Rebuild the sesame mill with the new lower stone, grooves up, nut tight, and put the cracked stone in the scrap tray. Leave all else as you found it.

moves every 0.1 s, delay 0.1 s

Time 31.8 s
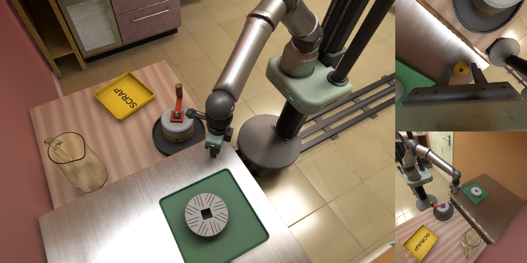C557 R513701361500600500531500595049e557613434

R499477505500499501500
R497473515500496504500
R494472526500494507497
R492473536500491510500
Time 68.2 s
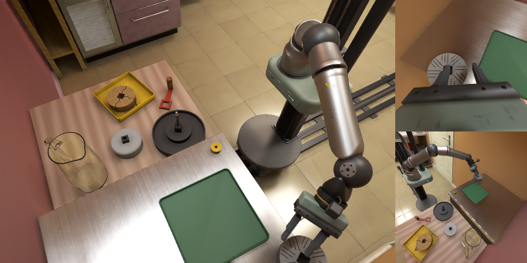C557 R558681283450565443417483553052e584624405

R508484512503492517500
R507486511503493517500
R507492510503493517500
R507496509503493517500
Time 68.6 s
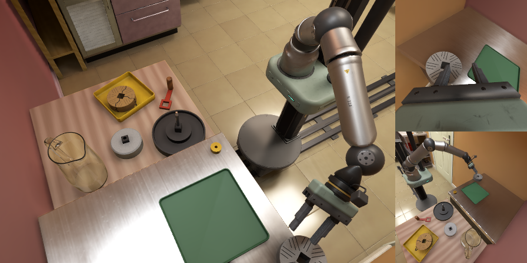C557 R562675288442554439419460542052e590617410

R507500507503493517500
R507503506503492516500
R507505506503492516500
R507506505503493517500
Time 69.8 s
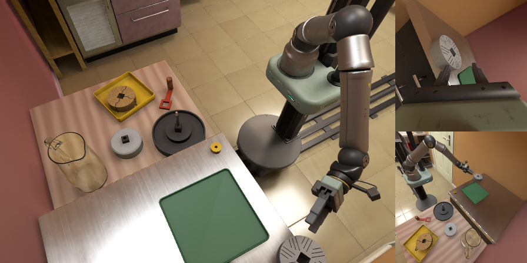C557 R571685294438517423461408511052e600616408

R508516502502493516500
R508516502503493517500
R508516502503492516500
R507515502503493514500
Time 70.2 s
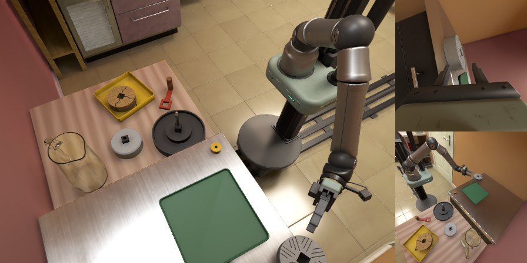C557 R575693295446505416488401502052e603622403

R505512501502495511500
R504508500501497508500
hold
R500501500
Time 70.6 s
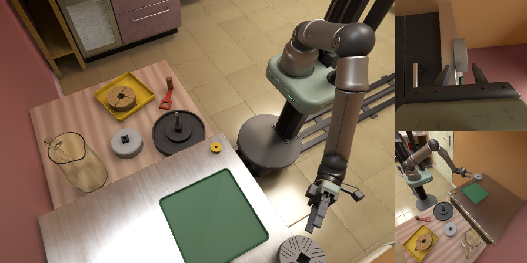C557 R577697295450500413500400500052e604625401

R499500501500500500500
hold
R499499498
R495499493
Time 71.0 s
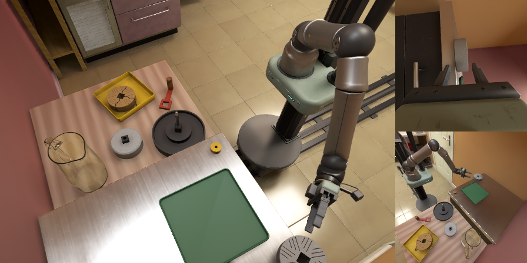C557 R576697295450500413500400500052e604625401

R491500488
R491501487
R493500487
R494500488
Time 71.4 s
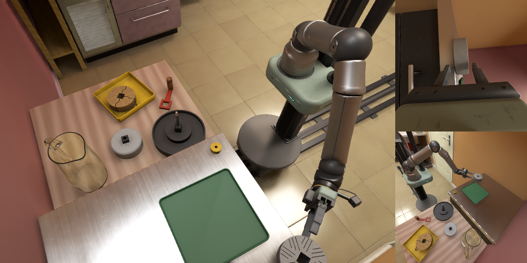C557 R573697290450500413500400500052e603627399

R494500490
R497500494
R499499497
hold
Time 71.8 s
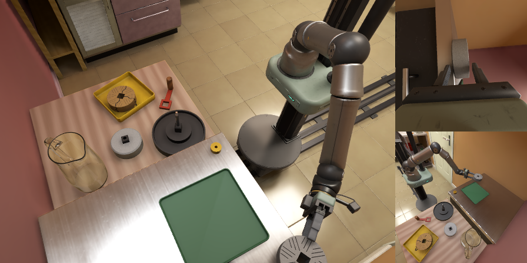C557 R571697286450500413500400500052e602629398

hold
R500500500500500500460
R500500500500500500460
R500500500500500500460
R500500500500500500490
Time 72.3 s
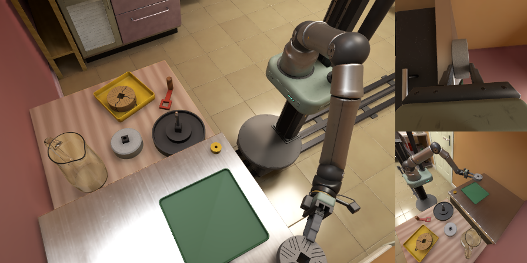C557 R571697286450500413500400500039e602630398

R500500500500500500490
R500500500500500500490
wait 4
R496491505500501500500
R491482511500503500500e496484511
R482477521499506501500e495481514
R474479530497509502500e496483513
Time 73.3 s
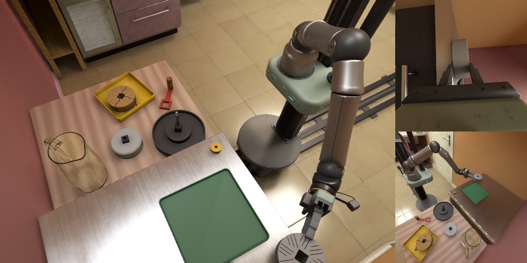C557 R569694289449503414499400497039e601626400

R469486536497510502500
R466489540497511502500
R465492542498512501500
R465493542498512501500
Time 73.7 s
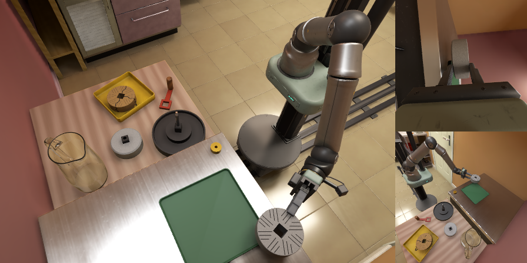C557 R555689306435503424499400498039e599616408

R465494542498511502500
R465495542498511503500
R465496543498512503500
R466496544498512502500
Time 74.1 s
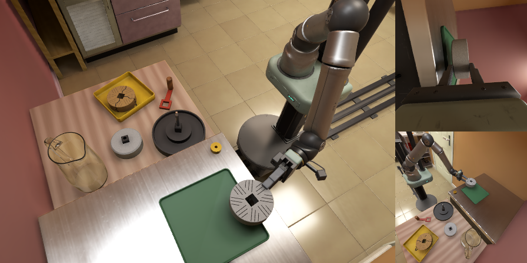C557 R540688325422503437499400498039e596612413

R467496544498512502500e489495508
R466496544498512502500
R466497544498511502500
R468497544498511503500
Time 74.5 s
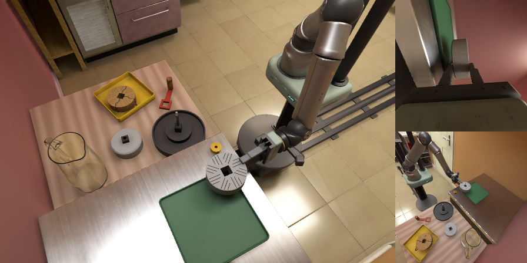C557 R527688342413503450498400498039e593609417

R469497545499512503500
R469498544499511502500
R469498545499511502500
R470498546499511503500
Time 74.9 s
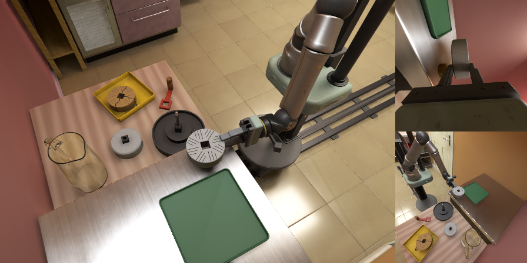C557 R512687365405502468498400499039e588606422

R471499545499511503500
R471499545499512502500
R472499544499511502500
R474498540500510503500
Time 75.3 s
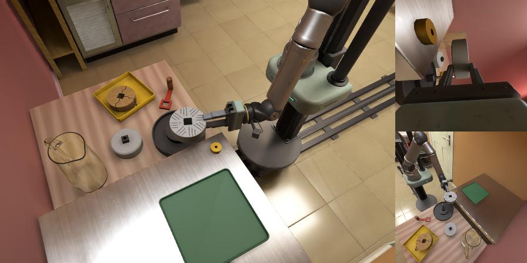C557 R501688382401502483498400499039e585606424

R481499531500508502500
R487499521500505502500
R494498510
hold
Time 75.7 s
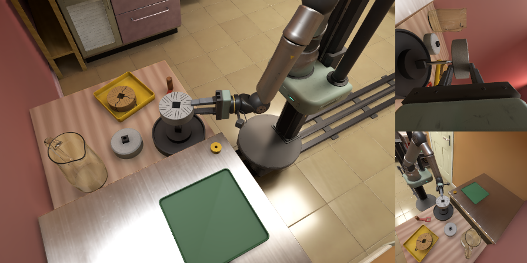C557 R491688397400502495498400500039e581606426

hold
R501497500499500503500
R501497500499500504500
hold
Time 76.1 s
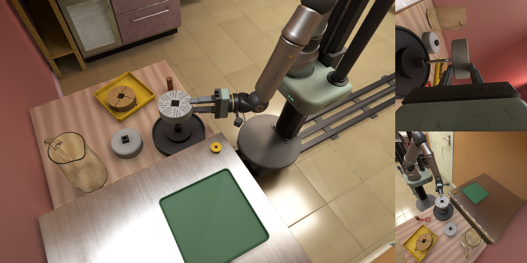C557 R491688397400501495499400500039e581606425

hold
R500508500500501503500
R500520500
R500529499500500503500
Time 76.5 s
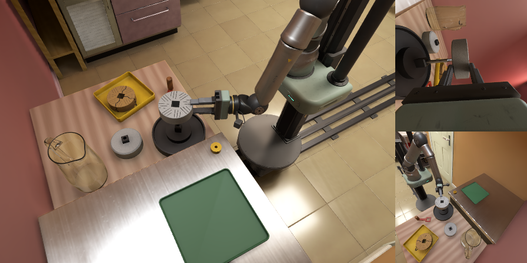C557 R492691397400500496500400500039e580608423

R500531500
R500532500e486526479
R501531500
R500524501
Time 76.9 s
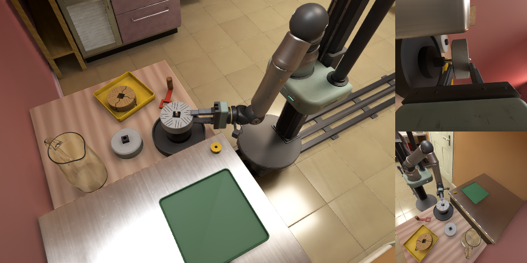C557 R491708397400499496501400500039e573621412

R500516500
R500510501
R500508501
R500505500500500500500
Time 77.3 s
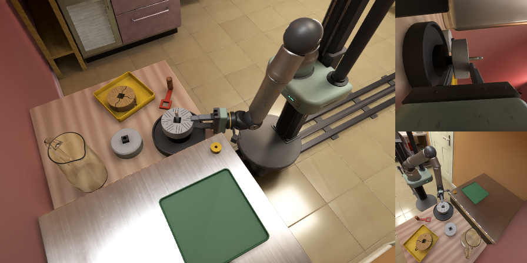C557 R491714397400500496500400500039e571627409

R500502500500500498500
R500500500500500498500
R499501500500500499500
R499503500500500499500
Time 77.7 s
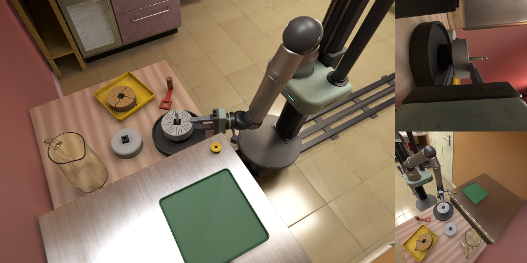C557 R491716397400506495494400500039e571625410

R499505501501500497510
R499504500501500496505
R499501500500500497500
R500499499500500497503
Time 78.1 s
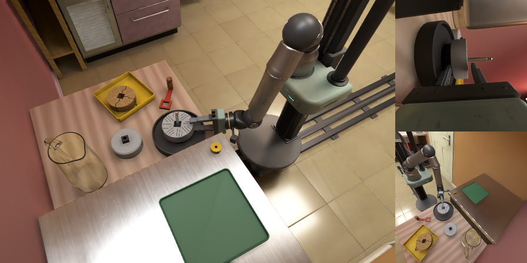C557 R491718397401512495488401499044e570624412

R500500500500500495500
R500501500500500494500
R500502500501500495500
R501503500501500496500
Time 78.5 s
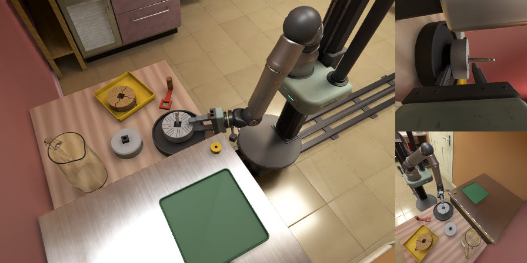C557 R491719397402520496480402499050e570620415

R503503500500500497500
R504501500
hold
hold
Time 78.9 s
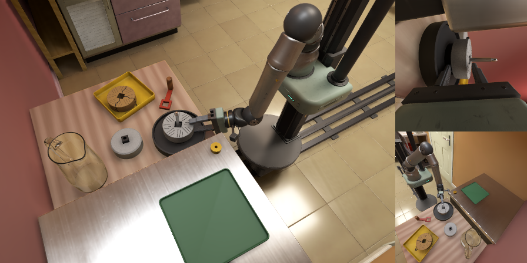C557 R492719397403523496477403499050e571620415

hold
R513497501
R525493501
R526487501498501499500
R518482501495502497500
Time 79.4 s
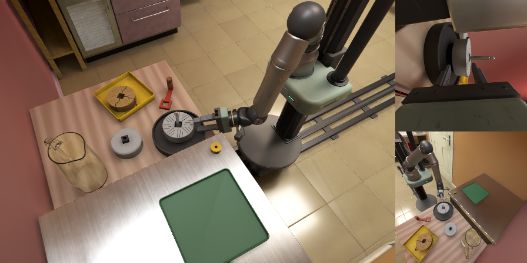C557 R497718397403523495477403499050e574618415

R503473500492504495500
R488464499488505494495
R477459498485506493500
R473459497485506492500
